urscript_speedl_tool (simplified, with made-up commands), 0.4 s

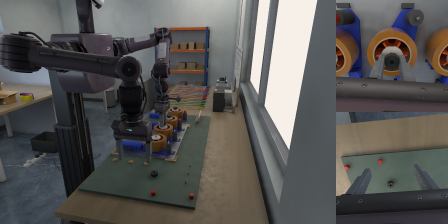R -112 372 637, 0 100 0, -97 0 23, 84. L -32 454 1133, 0 100 0, -32 0 -95, 27. Base. Camera 551, 0 32 95, 100 1 0

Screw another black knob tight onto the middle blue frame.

right: speedl(in_tool([0.000, 0.000, 0.000, 0.00, 0.00, 0.00]), a=5)
right: rq_move(59)
left: speedl(in_tool([0.000, 0.000, 0.000, -0.01, 0.00, 2.09]), a=5)
left: rq_move(214)
set_base([0.000, 0.000, 0.000])
